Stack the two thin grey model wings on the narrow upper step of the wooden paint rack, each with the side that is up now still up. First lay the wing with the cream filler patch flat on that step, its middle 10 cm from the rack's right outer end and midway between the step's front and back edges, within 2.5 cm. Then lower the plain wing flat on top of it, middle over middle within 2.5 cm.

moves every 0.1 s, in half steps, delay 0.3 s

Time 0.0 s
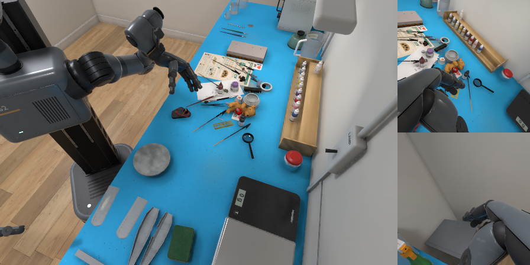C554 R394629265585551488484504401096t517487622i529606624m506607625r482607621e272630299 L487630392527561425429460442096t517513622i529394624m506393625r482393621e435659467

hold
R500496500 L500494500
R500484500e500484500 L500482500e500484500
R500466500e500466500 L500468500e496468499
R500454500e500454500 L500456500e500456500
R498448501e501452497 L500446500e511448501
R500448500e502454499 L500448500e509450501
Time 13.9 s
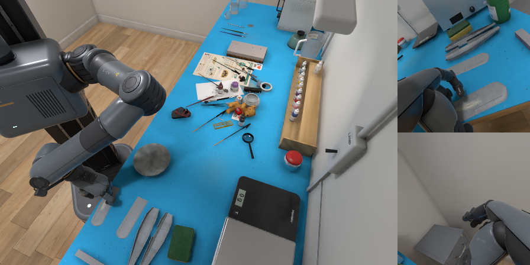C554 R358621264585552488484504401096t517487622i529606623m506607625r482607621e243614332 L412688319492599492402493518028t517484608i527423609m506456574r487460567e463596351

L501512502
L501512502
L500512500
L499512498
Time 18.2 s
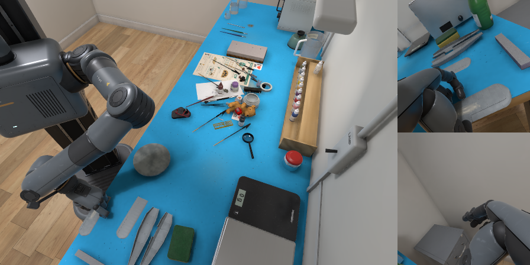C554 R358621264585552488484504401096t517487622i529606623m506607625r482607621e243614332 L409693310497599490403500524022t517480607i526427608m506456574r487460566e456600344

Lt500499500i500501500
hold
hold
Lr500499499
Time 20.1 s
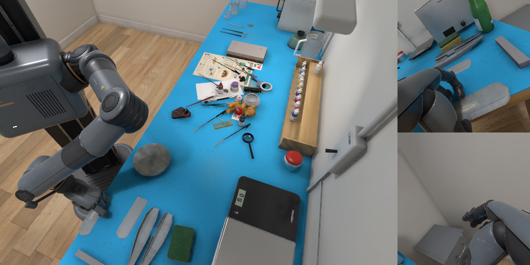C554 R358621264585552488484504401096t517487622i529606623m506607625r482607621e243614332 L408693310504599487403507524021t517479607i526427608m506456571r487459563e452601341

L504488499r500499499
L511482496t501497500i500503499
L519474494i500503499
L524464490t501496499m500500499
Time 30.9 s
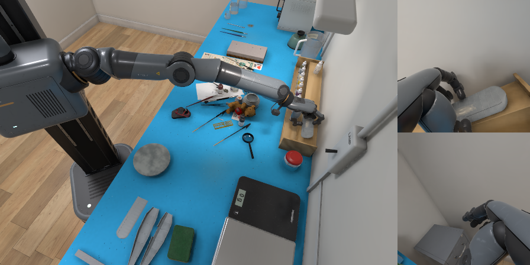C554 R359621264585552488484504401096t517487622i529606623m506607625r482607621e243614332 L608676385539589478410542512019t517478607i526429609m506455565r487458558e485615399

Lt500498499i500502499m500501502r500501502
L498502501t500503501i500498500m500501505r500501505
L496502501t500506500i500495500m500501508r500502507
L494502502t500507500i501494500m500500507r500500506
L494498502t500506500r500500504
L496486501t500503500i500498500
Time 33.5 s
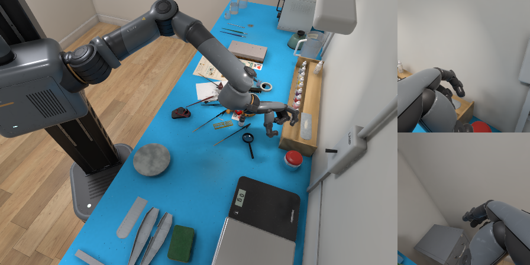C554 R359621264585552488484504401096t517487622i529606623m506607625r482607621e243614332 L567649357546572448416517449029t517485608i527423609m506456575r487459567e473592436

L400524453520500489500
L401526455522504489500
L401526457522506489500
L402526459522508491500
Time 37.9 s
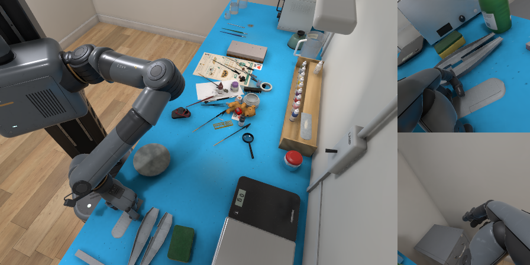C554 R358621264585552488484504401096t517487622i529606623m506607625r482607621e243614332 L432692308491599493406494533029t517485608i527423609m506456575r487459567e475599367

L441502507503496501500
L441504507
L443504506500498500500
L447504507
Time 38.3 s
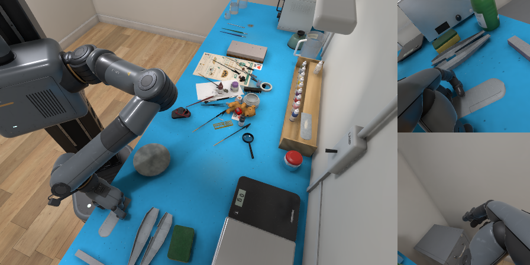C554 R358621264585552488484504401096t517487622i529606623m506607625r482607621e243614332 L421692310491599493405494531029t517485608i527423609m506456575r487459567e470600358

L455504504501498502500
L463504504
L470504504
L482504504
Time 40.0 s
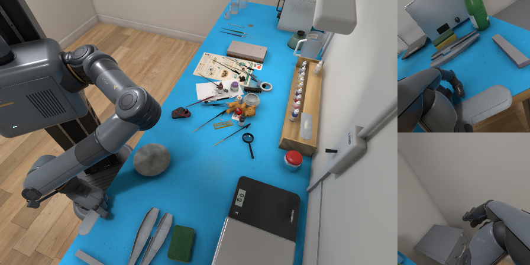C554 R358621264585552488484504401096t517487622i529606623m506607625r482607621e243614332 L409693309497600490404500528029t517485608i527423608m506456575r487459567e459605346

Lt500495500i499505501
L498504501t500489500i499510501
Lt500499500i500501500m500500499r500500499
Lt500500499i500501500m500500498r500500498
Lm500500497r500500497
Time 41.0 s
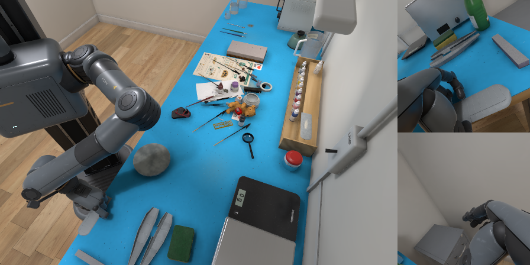C554 R358621264585552488484504401096t517487622i529606623m506607625r482607621e243614332 L409693309497599490404500528022t517480607i526428608m506456572r487459564e459605346

Li500501500
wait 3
L499504503500500500500
L497504503499500496500
L495506504497500492500
L496506501497500491500
L496504501497500492500
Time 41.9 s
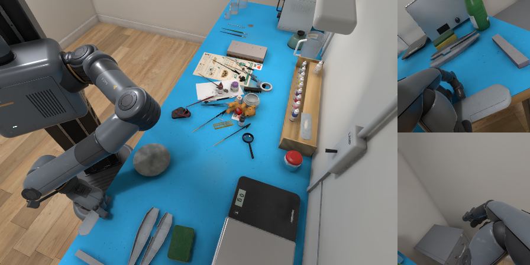C554 R358621264585552488484504401096t517487622i529606623m506607625r482607621e243614332 L409693309498599490404501528021t517480607i526428608m506456571r487459563e459605346

hold
L500504500
hold
Lt500499500
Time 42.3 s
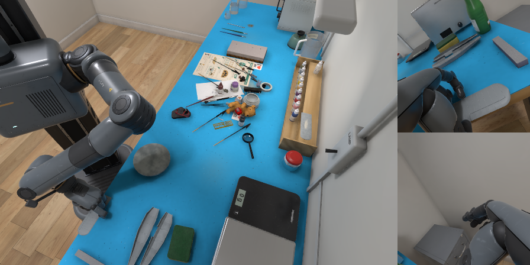C554 R358621264585552488484504401096t517487622i529606623m506607625r482607621e243614332 L408693310503599488404507528021t517479607i526427608m506456571r487459563e456605343

Lt501497500i500504500m500500499r500500499
Lm500500497r500499498
L500502500r500500497
L500500500t500496499m500500497r500499497
L500494500
L504488499i500504499
L511482496
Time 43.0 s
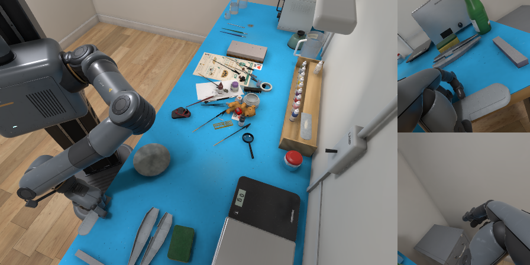C554 R358621264585552488484504401096t517487622i529606623m506607625r482607621e243614332 L408693310504599488404507528021t517479607i526428608m506456569r487459561e456605343

L519472494
L524464490m500499499
L528460489
L523466492
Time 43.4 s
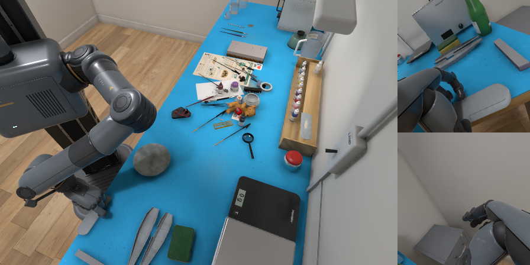C554 R358621264585552488484504401096t517487622i529606623m506607625r482607621e243614332 L409691309503599488404507528019t517478607i526429609m506456567r487458559e457604344

L511482496
hold
hold
hold
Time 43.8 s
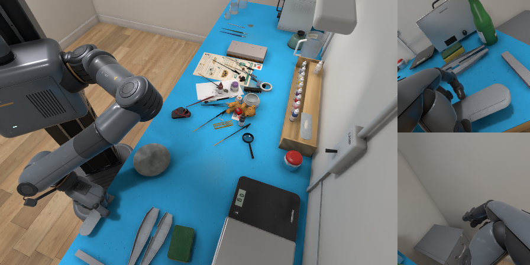C554 R358621264585552488484504401096t517487622i529606623m506607625r482607621e243614332 L414683307503599488404507528019t517478607i526429609m506455566r487458559e461598349

L521494506496496495500
L544486511492492490500
L564478517487488487500
L578474520486486484500
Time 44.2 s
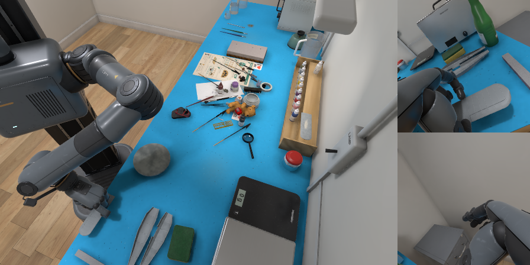C554 R358621264585552488484504401096t517487622i529606623m506607625r482607621e243614332 L415683307503599488404507528019t517478607i526429609m506455566r487458559e461598349

L588470524485484480500
L594468524484482478500
L596468523484482476500
L596470523484482476500e513464540
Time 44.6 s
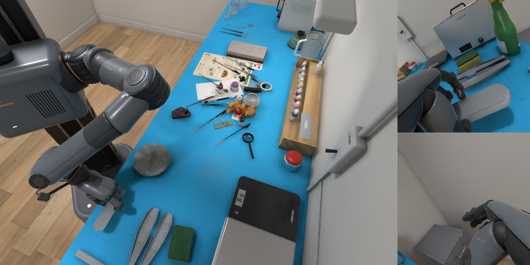C554 R358621264585552488484504401096t517487622i529606623m506607625r482607621e243614332 L428678310514597480403518519019t517478607i526429609m506455566r487458559e466594356

L597470525484480478500e509464541
L597468525484480478500
L596470523484482478500
L599470524484482478500
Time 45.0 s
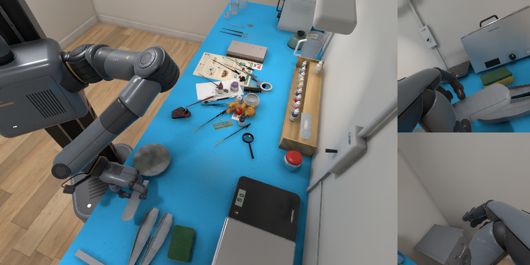C554 R359621264585552488484504401096t517487622i529606623m506607625r482607621e243614332 L449671314532590472406535504019t517478607i526429609m506455566r487458559e472588366

L597470527483482480500
L595470527484482484500
L595472532484482489500
L596476536485482494500
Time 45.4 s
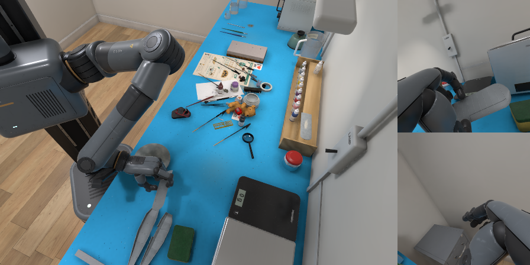C554 R358621264585552488484504401096t517487622i529606623m506607625r482607621e243614332 L471664319550580467413548486019t517478607i526429609m506455566r487458559e476585378

L597476539485484499500
L598474541484484503500
L597476544483484506500
L595478545484484508500
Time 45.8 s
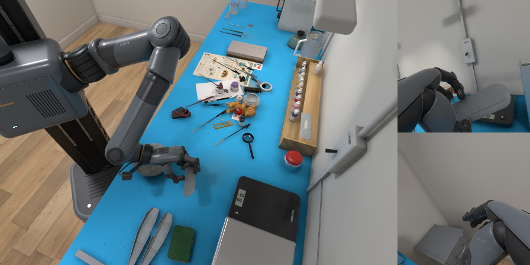C554 R358621264585552488484504401096t517487622i529606623m506607625r482607621e243614332 L493658325560572465420552469019t517478607i526429609m506455566r487458559e479585394

L597476544484486509500
L595476545484486509500
L595478546485486507500
L593482547487488506500
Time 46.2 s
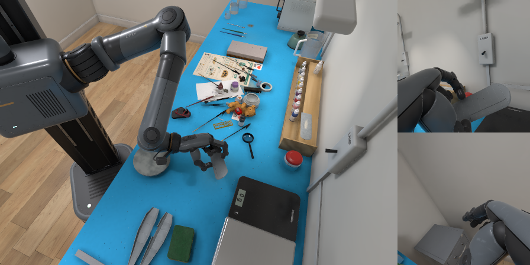C554 R358621264585552488484504401096t517487622i529606623m506607625r482607621e243614332 L514653334562570464423544453019t517478607i526429609m506455566r487458559e479588415

L594486549491492505500
L593490551497498505500
L590498557507506502500e484520541
L587504560512514498500
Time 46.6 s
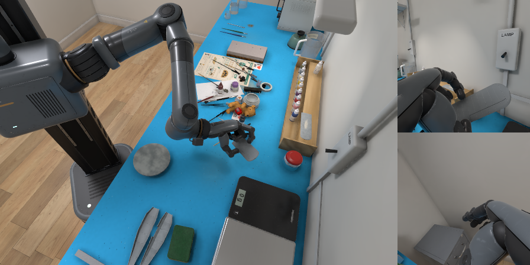C554 R358621264585552488484504401096t517487622i529606623m506607625r482607621e243614332 L535648344561570462426533442019t517478607i526429609m506455566r487458559e476592429

L580514556518520496500
L573520556523524494500
L568520553525526494500e488508521
L568518553525528494500e494508513
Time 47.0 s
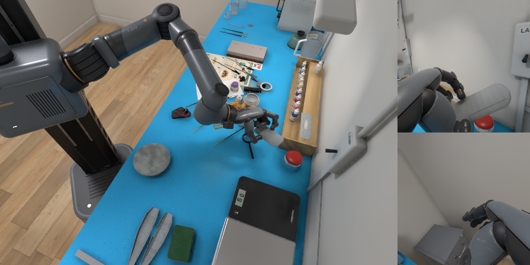C554 R358621264585552488484504401096t517487622i529606623m506607625r482607621e243614332 L555647355558572462423533445019t517478607i526429609m506455566r487458559e473596437

L568520553525528494500e499500503
L566522554526526496500e505492490
L567522549526526496500e511488477
L570522546526526496500e521488461
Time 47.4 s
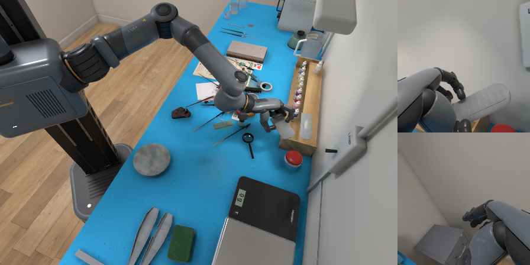C554 R358621264585552488484504401096t517487622i529606623m506607625r482607621e243614332 L571652367554576465417544467019t517478607i526429609m506455566r487458559e471597441

L576530546527526498500e533486434
L577540542524524503500e545492399
L568538522518516504500
L557526500511510507500
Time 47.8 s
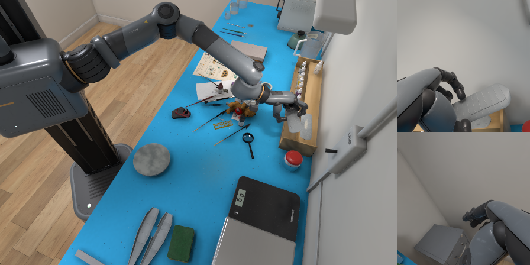C554 R358621264585552488484504401096t517487622i529606623m506607625r482607621e243614332 L586657379551581470414551493019t517478607i526429609m506455566r487458559e473595436

L543526490508506510500
L531526486505502509500
L520524489504498507500
L508514493
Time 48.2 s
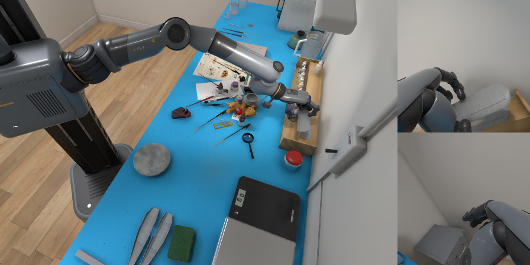C554 R359621264585552488484504401096t517487622i529606623m506607625r482607621e243614332 L601666386544586475413547511019t517478607i526429609m506455566r487458559e482596412

hold
hold
hold
L502502499
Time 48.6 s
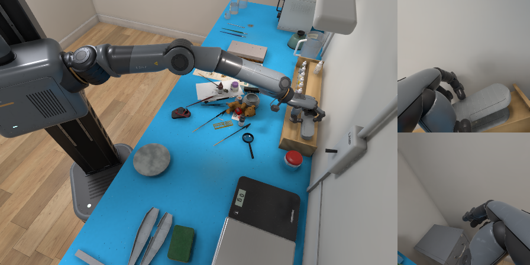C554 R359621264585552488484504401096t517487622i529606623m506607625r482607621e243614332 L606670384539589477410542513019t517478607i526429609m506455566r487458559e485605400

L504506501
L505508503
L505510503
L505508503
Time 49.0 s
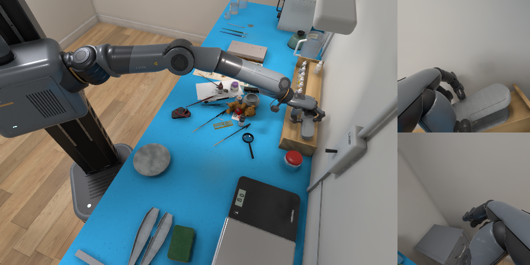C554 R358621264585552488484504401096t517487622i529606623m506607625r482607621e243614332 L606670384539589478410543513019t517478607i526429609m506455566r487458559e485605400

L505508503
L505510503
L503510503
L503508501
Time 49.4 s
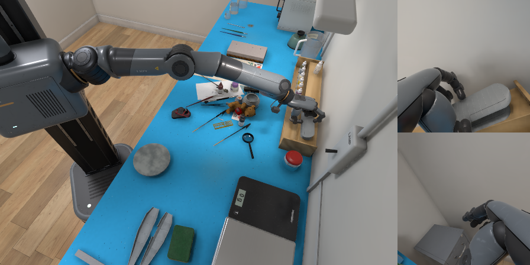C554 R359621264585552488484504401096t517487622i529606623m506607625r482607621e243614332 L607672384539589478410543513019t517478607i526429609m506455566r487458559e485609399

L500506500
L500504500
L501502502
L500502500
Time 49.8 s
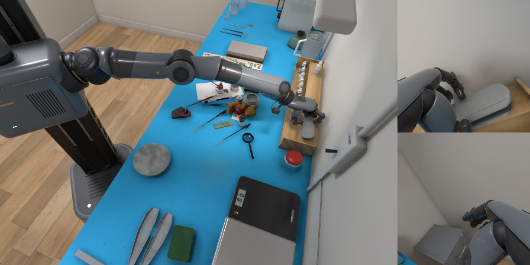C554 R359621264585552488484504401096t517487622i529606623m506607625r482607621e243614332 L608674385539589478410542513019t517478607i526429609m506455566r487458559e485614398

hold
hold
Lt501496500i500504499
Lt501498500i500503499m500501501
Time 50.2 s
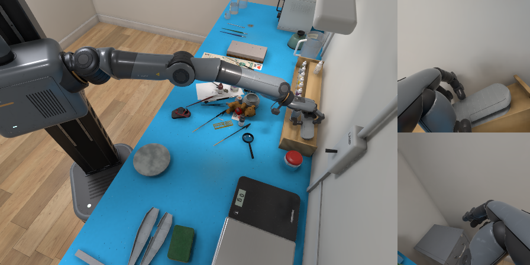C554 R358621264585552488484504401096t517487622i529606623m506607625r482607621e243614332 L608675385539589478410543513019t517478607i526429609m506455566r487458559e485615398

L498502501t500502500i500499500m500501504r500501503
Lt500506501i500495500m500501507r500501506
Lt500507501i501493500m500500507
Lt500505500r500501505
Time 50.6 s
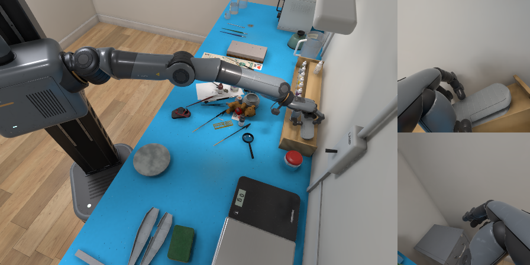C554 R358621264585552488484504401096t517487622i529606623m506607625r482607621e243614332 L608675385539589478410543513019t517478608i526430609m506456567r487458559e485615398

hold
Lm500500501
hold
hold
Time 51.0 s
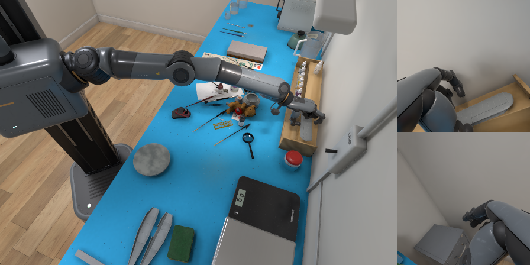C554 R358621264585552488484504401096t517487622i529606623m506607625r482607621e243614332 L607675385539589478410543513029t517485608i527423609m506456574r487460567e485614399

L499500503
L495500504
L492498503
L494492500
L494482502499500498500
L487468504498500494500
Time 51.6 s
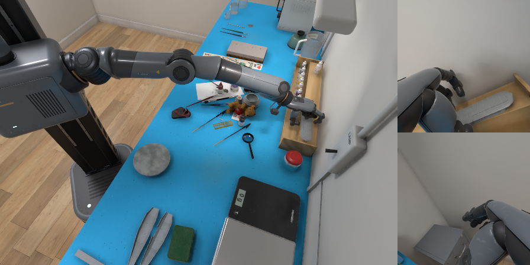C554 R359621264585552488484504401096t517487622i529606623m506607625r482607621e243614332 L607675385539589478410543513029t517485608i527423609m506456575r487460567e485613399

L475454506497500491500
L470458506496500489500
L475474502496498493500
L483486499495498497500
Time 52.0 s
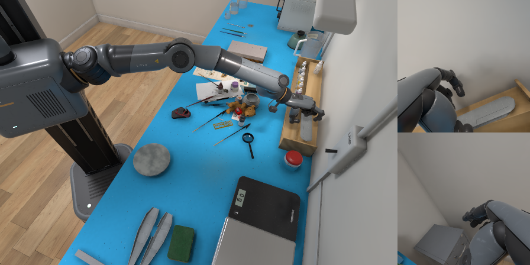C554 R359621264585552488484504401096t517487622i529606623m506607625r482607621e243614332 L605670386542588477412546512029t517485608i527423609m506456575r487460567e485605403

L485496499496500499500
L484492501495498497500
L484484501494498496500
L484484501496498495500
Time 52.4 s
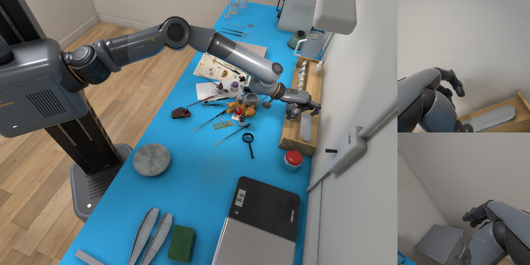C554 R359621264585552488484504401096t517487622i529606623m506607625r482607621e243614332 L600664386547585475414550509029t517485608i527423609m506456575r487460567e481596417

L485484501496498495500
L487478500494498496500
L485484499494498496500
L468488498489494497500e480504547
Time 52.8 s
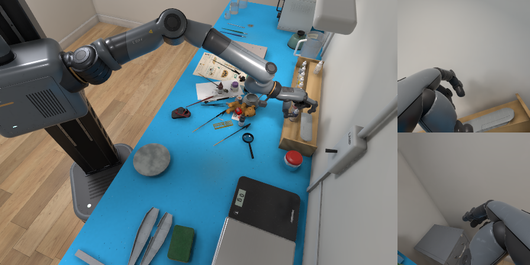C554 R358621264585552488484504401096t517487622i529606623m506607625r482607621e243614332 L596661386550583473415553507029t517485608i527423609m506456575r487460567e479595425

L445482493478488497500e462520578
L430482485468482500500e455532587
L436486483468482504500e465528560
L448488482471482508500e471520541
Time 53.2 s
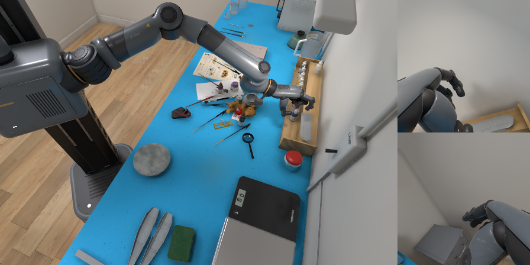C554 R359621264585552488484504401096t517487622i529606623m506607625r482607621e243614332 L592657385554579470417556500029t517485608i527423609m506456575r487460567e475593432

L451492480472482509500
L456492483473484507500
L462492487477486506500e486502515
L472492490480490504500e492490507
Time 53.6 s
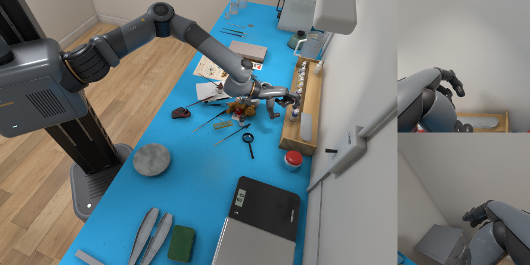C554 R358621264585552488484504401096t517487622i529606623m506607625r482607621e243614332 L578653381556572460417550475029t517485608i527423609m506456575r487460567e467599447

L481496494489492504500e498490501
L490498495494496502500e498494501
hold
hold
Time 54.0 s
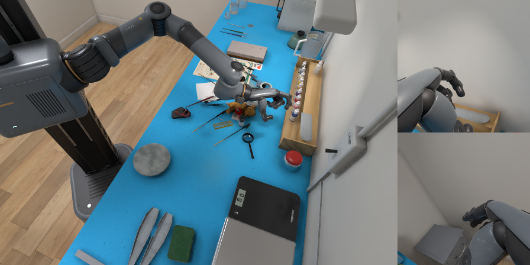C554 R358621264585552488484504401096t517487622i529606623m506607625r482607621e243614332 L570652379557568454419542460029t517485608i527423609m506456575r487460567e464600450

hold
hold
hold
L498500501
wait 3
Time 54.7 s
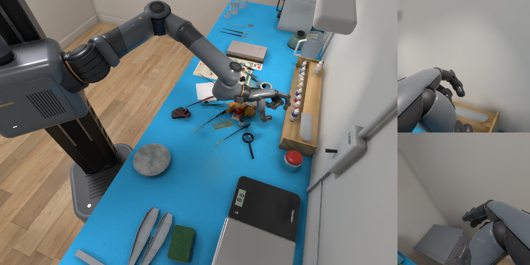C554 R358621264585552488484504401096t517487622i529606623m506607625r482607621e243614332 L570651378557567453419540458029t517485608i527423609m506456575r487460567e464600450

hold
hold
hold
hold
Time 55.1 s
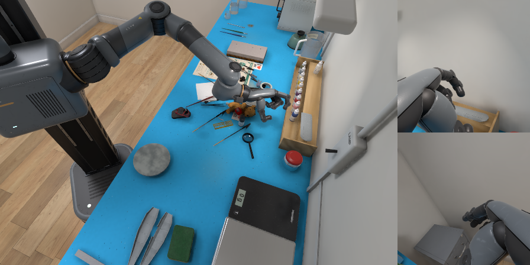C554 R358621264585552488484504401096t517487622i529606623m506607625r482607621e243614332 L569651378557567453419541458029t517485608i527423609m506456575r487460567e464600451

hold
hold
hold
hold
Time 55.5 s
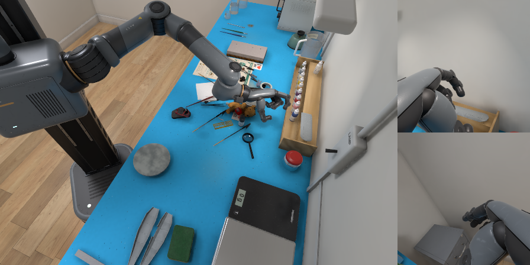C554 R358621264585552488484504401096t517487622i529606623m506607625r482607621e243614332 L569652378557567453419541458029t517485608i527423609m506456575r487460567e464600451

done
